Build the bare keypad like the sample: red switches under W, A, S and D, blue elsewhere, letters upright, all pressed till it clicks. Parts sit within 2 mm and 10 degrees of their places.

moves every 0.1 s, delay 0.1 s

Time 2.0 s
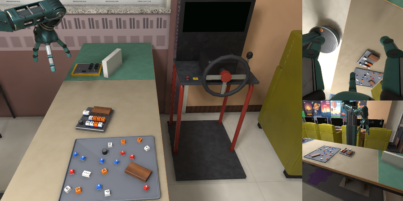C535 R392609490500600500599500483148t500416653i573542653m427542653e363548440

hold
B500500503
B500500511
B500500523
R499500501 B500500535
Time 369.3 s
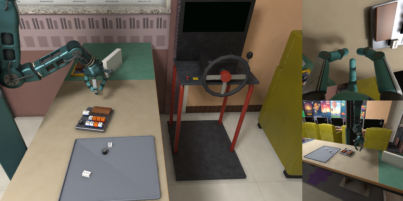C535 R437649490499600501422500437026t500479652i518511653m481511653e365607453

hold
hold
R512499501499503499500
R525499501499506499500
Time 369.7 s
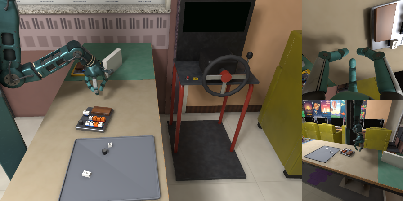C535 R437650490500600501423500437026t500479652i518511653m481511653e365607453

R539500493499511500500
R544500482500515500500
R541500466500519500500
R534500454500521500500
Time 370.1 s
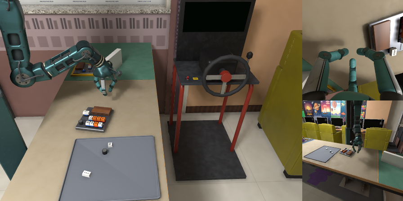C535 R450649487500600500414500448026t500479652i518511653m481511653e375609458

R525500445500522499500
R518500442499523499500
R512502440499523499500
R510503440499522500500
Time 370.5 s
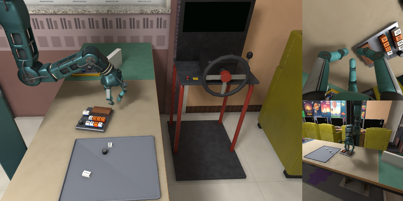C535 R461649466500600501403500477026t500479652i518511653m481511653e381610462

R506503439499521500500
R504503439499521500500
R501505439499521500500
R499506441499520500500
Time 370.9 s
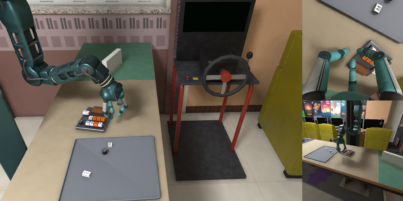C535 R464651442500600501400500507026t500479652i518511653m481511653e386610461

R497507447499517500500
R496508455499514500500
R497507467498510500500
R497507479499507500500
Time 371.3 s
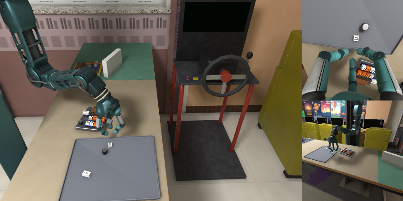C535 R463653420500600501405500532026t500479652i518511653m481511653e391610458

R498506490499504500500
R499506497
R500505500
hold
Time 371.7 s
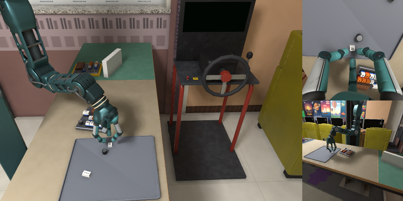C535 R462656414500600500408500538026t500479652i518511653m481511653e392610457

R500502500
hold
hold
hold
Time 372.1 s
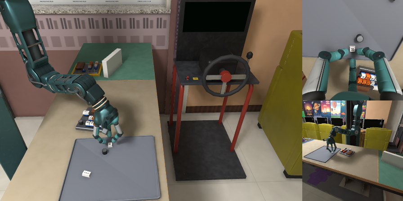C535 R462657414500600500407500538026t500479652i518511653m481511653e392610457

R500508501
R500515501
R500516501
R501510500
R500506500
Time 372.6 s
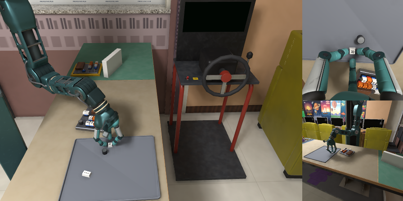C535 R462662414500600500407500538026t500479652i518511653m481511653e391610457

R500503500
hold
hold
R500500500
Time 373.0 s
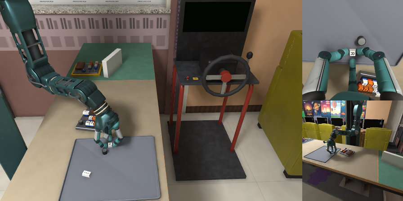C535 R462663414500600500407500538026t500479652i518511653m481511653e391610458

hold
Rt500502500i497498500m503498500
Rt500504500i495497500m505497500
hold
Rt500504501i495497500m505497500
Rt500504501i495497500m505497500
Rt500499500i499499499m505497500
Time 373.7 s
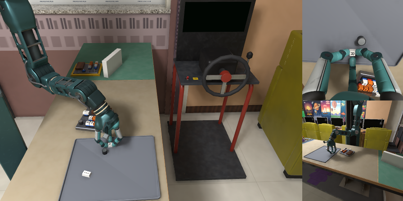C535 R462663414500600500407500538017t500483653i514508653m486508653e391610458

R500501500t500499499m505497500
Rm505497500
Rm505497499
Rt500504498i496497498m504498497
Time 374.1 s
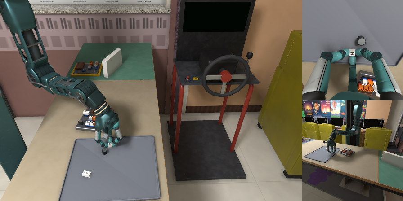C535 R462663414500600500407500538013t500482653i514508653m491505653e391610458

Rt500506498i493496497m506497496
Rt500504499i495497498m502499498
hold
hold
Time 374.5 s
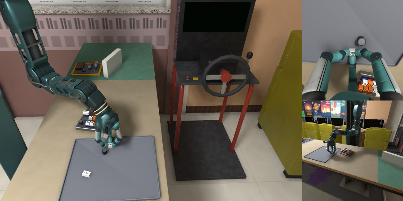C535 R462663414500600500407500538010t500483652i513507652m493504652e391610458

R500498500
R500495500
R500491500
R500488501500499500500
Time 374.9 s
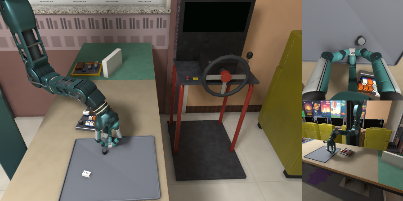C535 R462663414500600500407500538010t500483653i513507652m493504652e391610458

R501480505500497500500
R502473512500495500500
R504469527500489500500
R504470542501482500500t500504498i495497498
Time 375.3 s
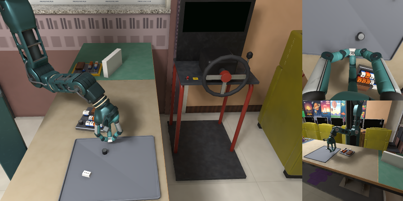C535 R463655416500600499406501534010t500483653i513507652m493504652e391610458

R500474554501475500500t500505498
R495480561500471500500i494496497m503498499
R489488565500467501500
R484493565501465501500
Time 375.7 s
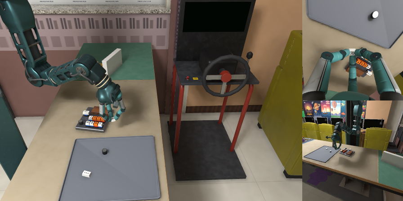C535 R463644436501600499400501504010t500483652i513507652m493504652e388610460

R479497563501464500500
R475500561501462500500
R472501558501462501500
R471501554501462501500
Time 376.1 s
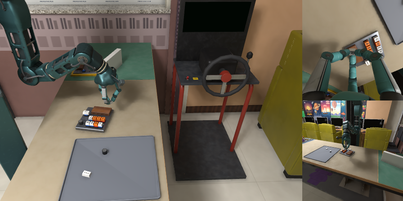C535 R456642462501600498411500455009t500483652i513507652m493504652e379610462

R470501551501462501500
R470501548502461501500
R470501546502461501500
R471500546501461501500
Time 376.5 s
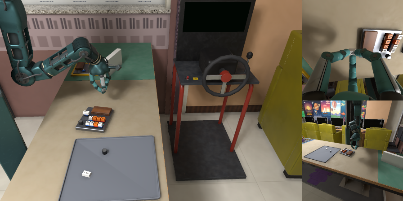C535 R444642483501600499446499416009t500483652i513507652m493504652e374609460

R471500546501462501500
R472501546501462501500
R471501547501462501500
R471501549501461501500
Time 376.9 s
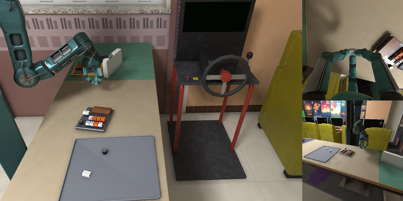C535 R433642501501600499497499400009t500483652i513507652m493504652e377610458

R471501553501462501500
R472501558501462501500
R474500562501465501500
R478500564501468501500
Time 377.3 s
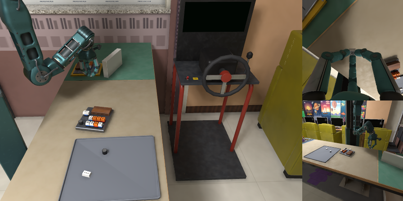C535 R422642522501600499549499413009t500483652i513507652m493504652e387610464

R483501566500472501500
R489501567500476501500
R496505566501481501500
R501509562501485501500
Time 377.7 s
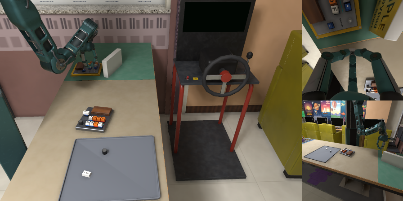C535 R415643549501600499579498439009t500483652i513507652m493504652e398606484

R504513549501490501500
R505514536501494501500
R505517522
R504517514501499500500
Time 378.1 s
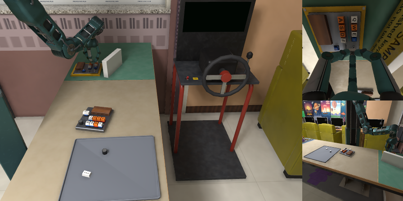C535 R416647569500600499588499452009t500483652i513507652m493504652e404598502

R502515506
R501510502
R501506500
R501504500
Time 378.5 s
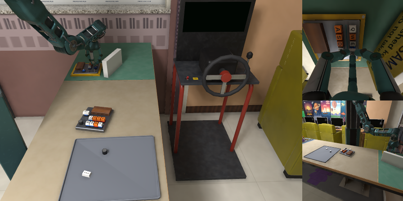C535 R417653573500600499588499453009t500483652i513507652m493504652e405596505

hold
R500501500
hold
hold
hold
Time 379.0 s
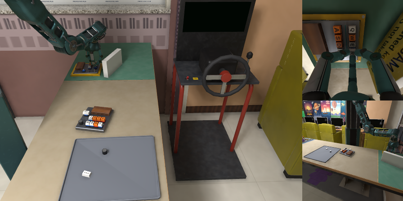C535 R417654573500600500588500453009t500483652i513507652m493504652e405596505

R500503500
R500506500500499500500
R500506500
R500505500
R500504500
